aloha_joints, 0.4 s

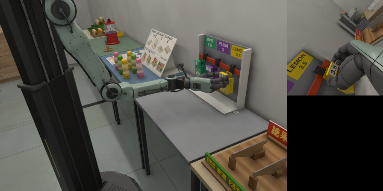R joints -52 13 73 84 38 10, 609 468 190, 63 78 3, 78 -63 -2, 49, tips 20 22 148, 31 89 150, 9 90 150, -13 52 67. Torso joints 720. Base. Camera 808 -652 715, -46 75 -48, 88 47 -10
[-0.903, 0.231, 1.270, 1.458, 0.661, 0.169, 0.42, 0.020, 0.022, 0.148, 0.031, 0.089, 0.150, 0.009, 0.090, 0.150, -0.013, 0.052, 0.067, 0.720, 0.000, 0.000, 0.000]

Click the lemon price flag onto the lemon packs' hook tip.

[-0.903, 0.226, 1.276, 1.460, 0.661, 0.166, 0.50, 0.020, 0.017, 0.148, 0.030, 0.094, 0.150, 0.008, 0.095, 0.150, -0.013, 0.049, 0.078, 0.720, 0.000, 0.000, 0.000]
